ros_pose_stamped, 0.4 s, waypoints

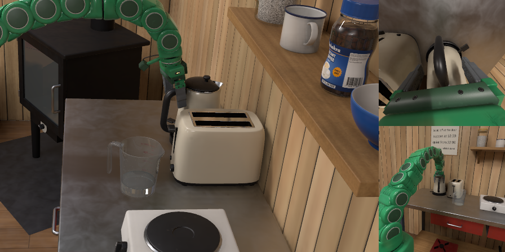R 845 1 177, 20 5 -98, -25 97 -1, 94. Camera 530 -1704 968, 19 87 -46, 98 -16 10
pose: {position: {x: 0.8450, y: 0.0007, z: 0.1769}, orientation: {x: -0.128, y: 0.986, z: 0.010, w: 0.104}}
gripper: {position: 0.0940}

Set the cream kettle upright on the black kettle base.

pose: {position: {x: 0.8137, y: -0.0043, z: 0.2269}, orientation: {x: -0.126, y: 0.977, z: 0.022, w: 0.171}}
